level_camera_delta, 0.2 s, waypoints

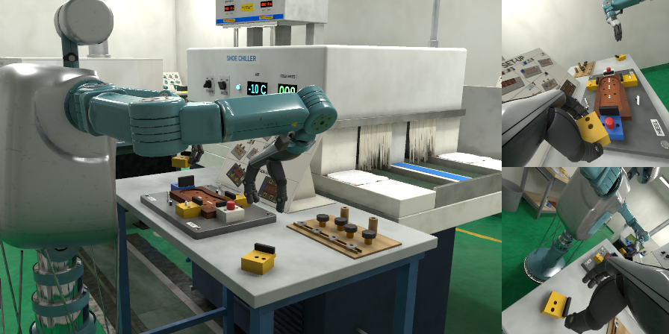R 32 288 934, 0 100 0, -69 0 72, 64, tips 16 7 124, 21 86 126, 4 86 125. L -217 325 1510, -15 93 -34, -91 0 40, 47, tips 15 -14 124, 21 -76 126, 4 -77 125. Base. Camera 442, 0 23 97, 100 -1 0

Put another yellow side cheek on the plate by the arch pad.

R500500500500500500501t500500500i500500500m500500500 L495499444500525500485t501487498i499508499m500505499 B500500500
